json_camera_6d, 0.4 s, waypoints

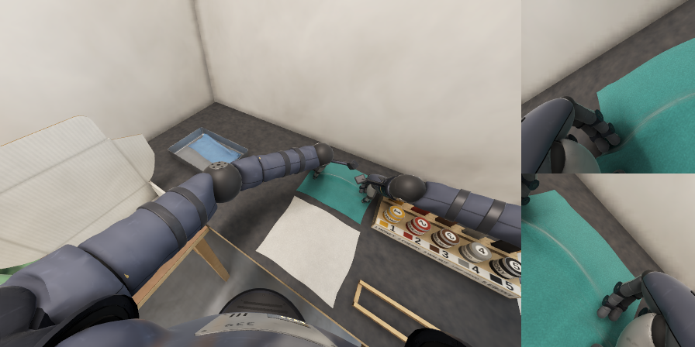R 396 83 664, 0 64 77, 32 -73 60, 31, tips 15 24 124, 24 66 125, 7 72 126, -10 40 66, -21 39 59. L 236 -5 737, 1 63 77, -35 73 -59, 27, tips 14 -24 125, 24 -66 126, 7 -66 126, -10 -40 66, -21 -39 59. Base. Head 5 50. Camera 1436, 0 -64 -76
{"right": {"position": [0.396, 0.083, 0.664], "rotation": [-0.947, -0.246, 0.207, 0.322, -0.731, 0.602], "gripper": 0.031, "thumb": [0.015, 0.024, 0.124], "index": [0.024, 0.066, 0.125], "middle": [0.007, 0.072, 0.126], "ring": [-0.010, 0.040, 0.066], "little": [-0.021, 0.039, 0.059]}, "left": {"position": [0.236, -0.005, 0.737], "rotation": [0.937, 0.263, -0.231, -0.350, 0.727, -0.591], "gripper": 0.027, "thumb": [0.014, -0.024, 0.125], "index": [0.024, -0.066, 0.126], "middle": [0.007, -0.066, 0.126], "ring": [-0.010, -0.040, 0.066], "little": [-0.021, -0.039, 0.059]}, "base": [0.000, 0.000, 0.000], "head": [0.086, 0.871]}

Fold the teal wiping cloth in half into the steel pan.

{"right": {"position": [0.394, 0.091, 0.662], "rotation": [-0.951, -0.234, 0.202, 0.309, -0.727, 0.613], "gripper": 0.021, "thumb": [0.015, 0.029, 0.124], "index": [0.024, 0.059, 0.125], "middle": [0.007, 0.072, 0.125], "ring": [-0.010, 0.041, 0.066], "little": [-0.022, 0.040, 0.059]}, "left": {"position": [0.233, 0.003, 0.737], "rotation": [0.937, 0.264, -0.229, -0.350, 0.724, -0.594], "gripper": 0.013, "thumb": [0.015, -0.033, 0.124], "index": [0.024, -0.062, 0.125], "middle": [0.007, -0.057, 0.125], "ring": [-0.010, -0.040, 0.066], "little": [-0.021, -0.039, 0.060]}, "base": [0.000, 0.000, 0.000], "head": [0.088, 0.872]}
